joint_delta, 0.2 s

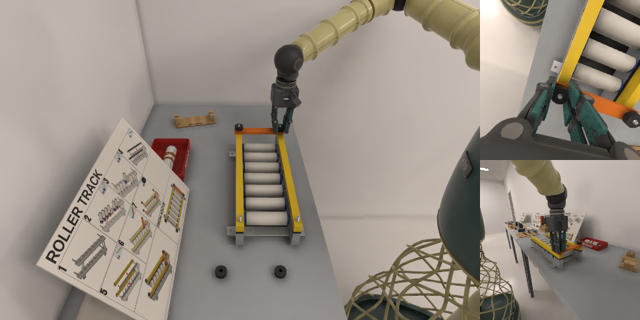R joints 109 59 59 119 -89 -72 -58, 635 -288 113, 0 -1 -100, 90 43 0, 24. Torso joints 686. Base. Camera 466 578 665, 26 -73 -63, -93 -36 2

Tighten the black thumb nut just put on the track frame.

R499503500502497503755476 T501 B500500500
